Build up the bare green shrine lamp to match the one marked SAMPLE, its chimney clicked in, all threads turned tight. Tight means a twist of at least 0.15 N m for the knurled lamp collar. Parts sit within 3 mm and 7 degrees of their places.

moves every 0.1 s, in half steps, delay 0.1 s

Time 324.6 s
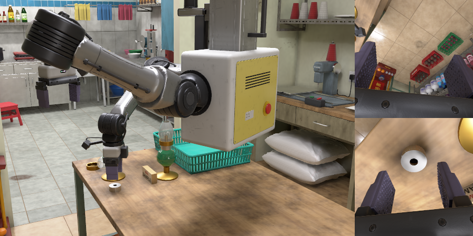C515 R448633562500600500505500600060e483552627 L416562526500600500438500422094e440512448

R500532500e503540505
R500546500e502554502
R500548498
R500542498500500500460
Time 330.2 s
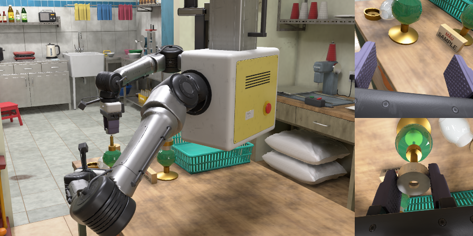C515 R441602591500600500454500589039e495541651 L439625549514513598599500486094e464596432

L500516527510486500500
L498508519
L499504506502498500500
hold
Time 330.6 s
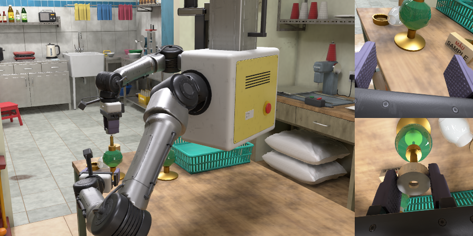C515 R441602591500600500454500589039e495541651 L439628554505507600600500495094e472608436

L500500498
L501500504
R500508500498500500500 L501502524
R498516500 L502504547
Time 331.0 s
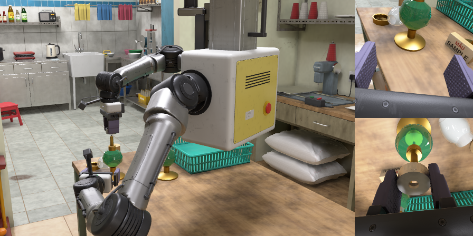C515 R441602591500600500454500589039e495541651 L439628555505507600600500495094e472608436

R498524502 L502504565
R498528500 L501504573
R500532500 L502504575
R500530500 L504504575
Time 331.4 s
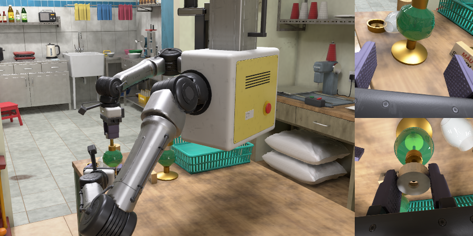C515 R441607591500600499454500589039e495544651 L440629568505506600600500495094e463612444

R500528500 L504506575
R500526500 L504506575
R500526500 L503504571
R500524500 L503504563498500500474
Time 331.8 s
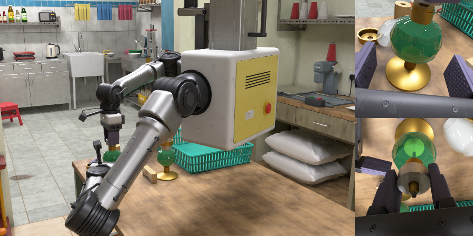C515 R441613591500600500454500589039e494548650 L441630584505507600600500495094e452616457

R502520500 L502504547
R500514500 L500502531
L501502514
hold
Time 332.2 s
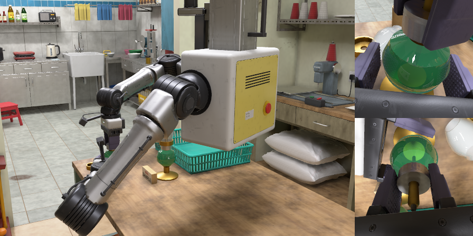C515 R441617591500600499454500589039e494551650 L441631594505507600600500495080e443616466

hold
R500502500500538500500e500490498 L498500498
R500504500500578500500 L498500498500500500492
R500504500500600500500
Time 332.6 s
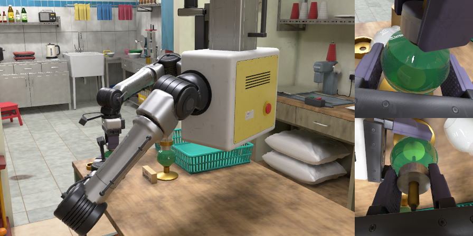C515 R441617591500600500471500596039e494550650 L441631594505507600600500495076e442616467

R500504500500608500500
R500504500500612500500
R500504500500610500500
R500504500500610500500
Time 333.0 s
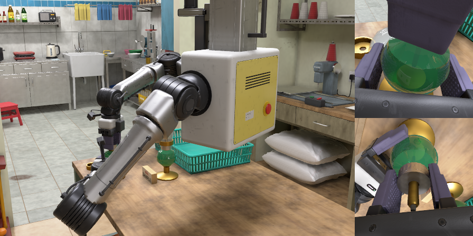C515 R441617591499600500546500589039e494549650 L441631594505507600600500495076e442616467

R500504500500610500500
R500504500500612500500
R500504500500612500500
R500504500500610500500e497490495
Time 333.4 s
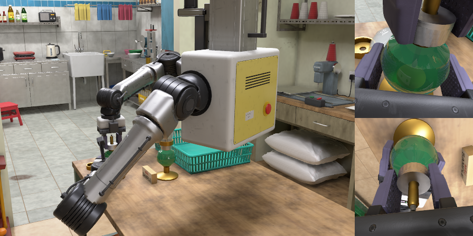C515 R441617591499600500596501529039e494548649 L441631594505507600600500495076e442616467

R500504500500610500500
R500504500500610500500
R500504500500612500500
R500504500500612500500
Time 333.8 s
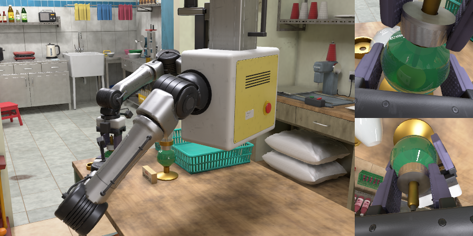C515 R441617591500600501588500452039e493546648 L441631594505507600600500495076e443616467

R500504500500610500500
R500504500500610500500e499488496
R500504500500610500500
R500504500500610500500
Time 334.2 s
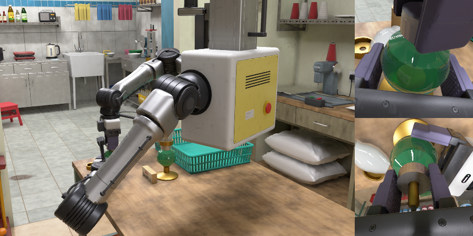C515 R441617591500600500526500403039e493545648 L441631594505507600600500495076e443616467

R500504500500610500500
R500504500500612500500
R500504500500612500500
R500504500500610500500
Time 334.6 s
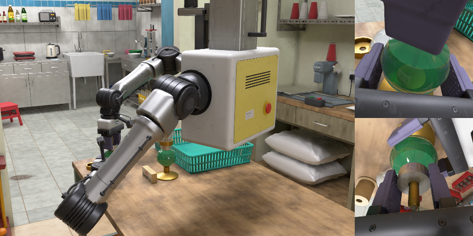C515 R441617591500600500449500414039e493543647 L441631594505507600600500495076e443616467

R500504500500610500500e499486494
R500504500500612500500
R500504500500610500500
R500504500500600500500
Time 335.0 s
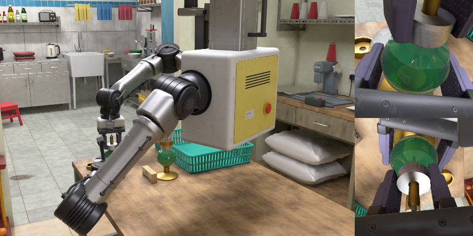C515 R441617591500600500403500477039e493540646 L441631594505507600600500495076e443616467

R500504500500586500514
R500504500500552500500
R500504500500520500500
hold
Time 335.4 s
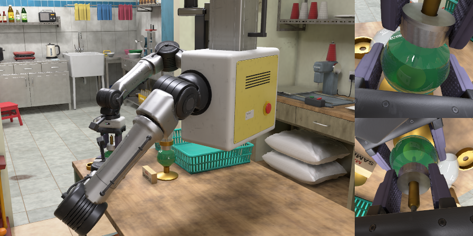C515 R441617591500600500404500527039e492538645 L441631594505507600600500495076e443616467

hold
R500500498
R500498498500492500500
R500498498500458500500
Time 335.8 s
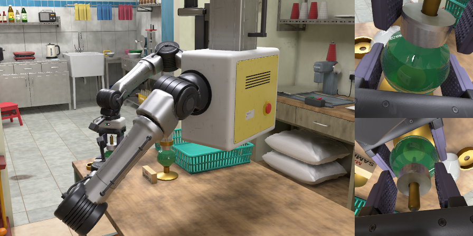C515 R441618591500600500404500527053e492538645 L441631594505507600600500495076e443616467

R498500500500420500500
R498500500500398500500
R498500498500392500500
R500500498500390500500
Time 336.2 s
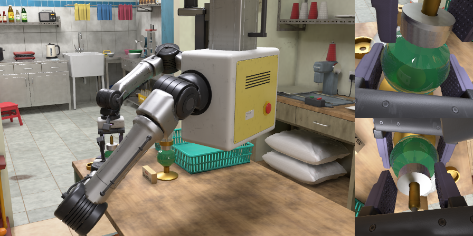C515 R441618591501600500405501469053e493541646 L441631594505507600600500495076e443616467

R500500498500392500500e500508502
R500500500500392500500
R498500498500392500500
R500500498500392500500
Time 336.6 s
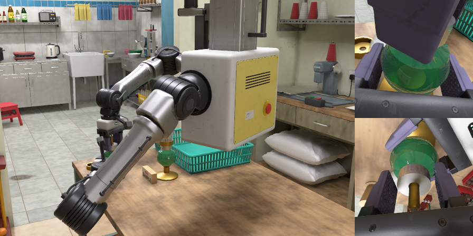C515 R441618591501600500455501411053e493543647 L441631594505507600600500495076e442616467

R500500500500390500500
R500500500500392500500
R500500500500392500500
R500500498500392500500e500506502
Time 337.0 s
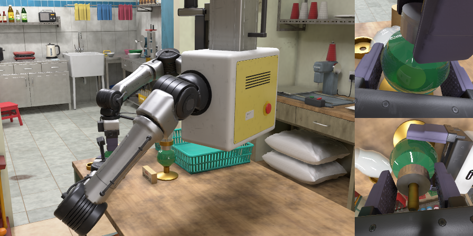C515 R441618591500600501532501405053e493545648 L441631594505507600600500495076e443616467

R500500500500396498500
R500500498500412500500
R498500500500434500500
R500500498500464500500
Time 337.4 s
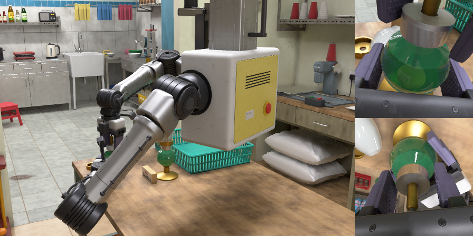C515 R441618591500600501585501447053e493547648 L441631594505507600600500495076e443616467

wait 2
R498500500500500500460
R498500500500500500460
R498500500500500500460
hold
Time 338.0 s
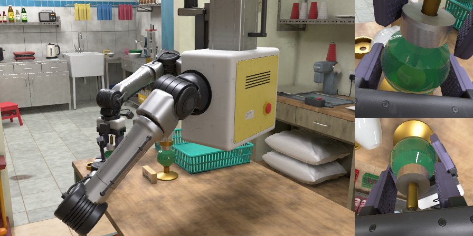C515 R441618591500600501590500456053e493547648 L441631594505507600600500495076e443616467

hold
R500500498500500500460
R500500498500500500460
R502500498498500500490
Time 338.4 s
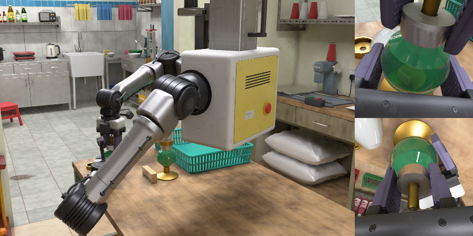C515 R441618591500600501590501456040e493547648 L441631594505507600600500495076e443616467

R502500498498506500490
R502500498500538500490
R502500498500574500500e497492495
R500500498500596500500
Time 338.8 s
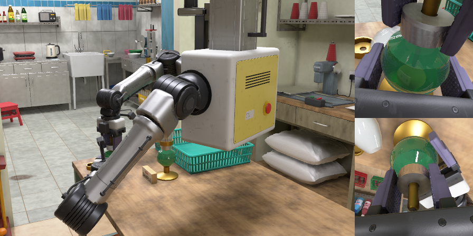C515 R441618591500600501581501441040e493547648 L441631594505507600600500495076e443616467

R500500500500604500500
R500500500500606500500
R500500500500606500500e499488496
R500500498500606500500
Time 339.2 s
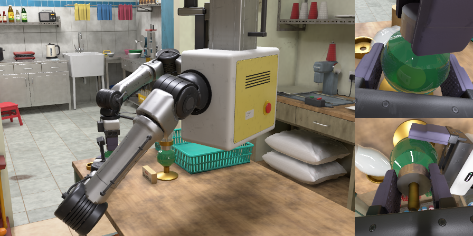C515 R441618591500600501519501402040e493546648 L441631594505507600600500495076e443616467

R500500500500606500500
R500500500500606500500
R500500500500604500500
R500500500500604500500e499484494
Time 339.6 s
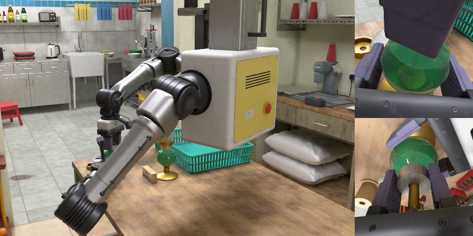C515 R441618591501600500445501417040e493544647 L441631594505507600600500495076e443616467

R500500500500604500500
R500500500500606500500
R500500500500604500500
R500500500500598500500
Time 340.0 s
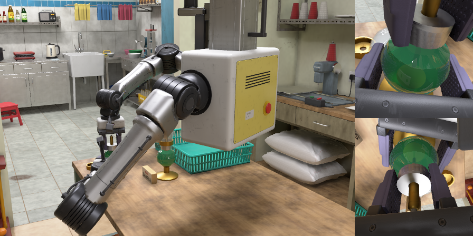C515 R441618591501600500402501478040e492541646 L441631594505507600600500495076e443616467

R500500500500584500500
R500500500500552500500
R500500500500520500500
hold
